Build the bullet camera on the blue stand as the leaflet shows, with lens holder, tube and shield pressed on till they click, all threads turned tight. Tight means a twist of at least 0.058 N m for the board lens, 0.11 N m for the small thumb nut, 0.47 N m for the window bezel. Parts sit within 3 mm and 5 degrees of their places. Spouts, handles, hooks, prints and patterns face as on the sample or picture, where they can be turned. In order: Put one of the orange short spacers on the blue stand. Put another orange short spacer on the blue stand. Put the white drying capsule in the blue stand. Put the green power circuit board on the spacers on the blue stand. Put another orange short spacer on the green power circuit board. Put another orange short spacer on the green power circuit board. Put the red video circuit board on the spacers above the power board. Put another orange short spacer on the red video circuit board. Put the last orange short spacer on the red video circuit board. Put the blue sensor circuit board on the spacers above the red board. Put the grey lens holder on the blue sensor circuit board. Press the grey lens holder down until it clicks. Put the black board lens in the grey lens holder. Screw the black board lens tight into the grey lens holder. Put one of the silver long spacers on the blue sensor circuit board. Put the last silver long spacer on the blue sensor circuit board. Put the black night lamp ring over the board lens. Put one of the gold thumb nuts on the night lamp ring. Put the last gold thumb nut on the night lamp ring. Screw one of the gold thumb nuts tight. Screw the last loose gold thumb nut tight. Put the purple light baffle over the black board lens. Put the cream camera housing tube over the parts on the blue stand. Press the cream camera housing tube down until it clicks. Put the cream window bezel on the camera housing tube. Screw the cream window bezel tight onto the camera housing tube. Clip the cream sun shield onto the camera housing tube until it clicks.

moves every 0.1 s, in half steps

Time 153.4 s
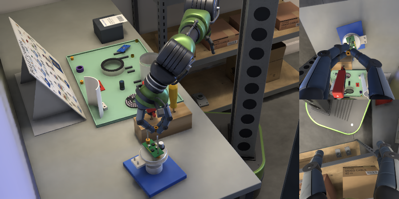C539 R550814724493599485405488470126t500425646i512574647m488574647e565676713 L493710471506600500403506478004t500511646i512492646m488488647e531661558

L506512483
L505516489501500496500
L503524497
L502536500
L501550502
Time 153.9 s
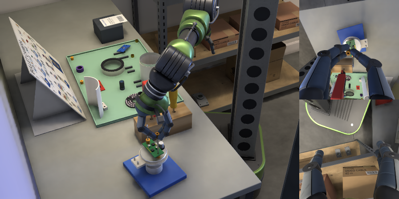C539 R550814724493599485405488470126t500425646i512574647m488574647e565676713 L493715469509600500403509478004t500511646i512492646m488488647e530660555

L501562502
L501568502
L501568502
L501556502
L501540502t500498499
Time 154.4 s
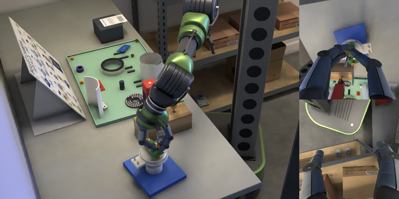C539 R550814724493599485405488470126t500425646i512574647m488574647e565676713 L493728469509600501403509478004t500511646i512492646m488488647e530659554

L501522502t500499500m500501500
Lt500501500i500499500m500499500
Lt500502500i500497500m500498500
Lt500504500i500496500m500496500
Lt500505500i500495500m500495500
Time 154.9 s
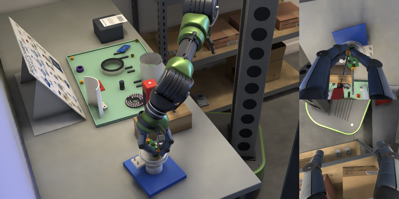C539 R550814724493599485405488470126t500425646i512574647m488574647e565676713 L493731469509600500403508478008t500513646i512490646m488486648e530659554

Lt500505500i500495501m500497500
Li500496500m500499499
Lt500501499i500497500m500501499
Li500498500
hold
hold
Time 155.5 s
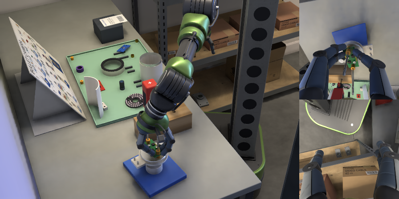C539 R550814724493599485405488470126t500425646i512574647m488574647e565676713 L493731469509600500403508478016t500517645i512485646m488484647e530659554

L501474502
L501450502
L502420500
L501406502
L503408503
